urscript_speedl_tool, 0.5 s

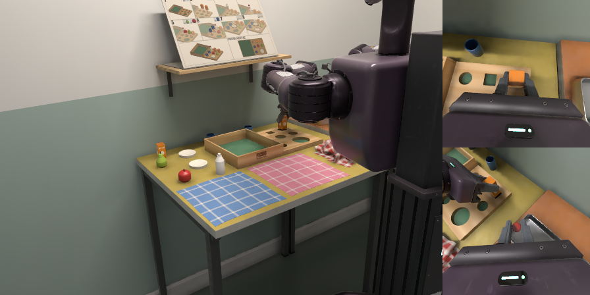R 409 423 1609, -64 76 12, 19 0 98, 19. L 246 471 1565, -34 77 54, 85 1 52, 29. Base. Camera 539, -2 35 94, 100 6 0

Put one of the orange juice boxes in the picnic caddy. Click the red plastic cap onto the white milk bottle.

speedl(in_tool([0.000, 0.000, 0.000, 0.00, 0.00, 0.00]), a=5) # right
rq_move(232) # right
speedl(in_tool([-0.004, 0.000, 0.006, 0.00, 0.00, 0.00]), a=5) # left
rq_move(197) # left
set_base([0.000, 0.000, 0.000])
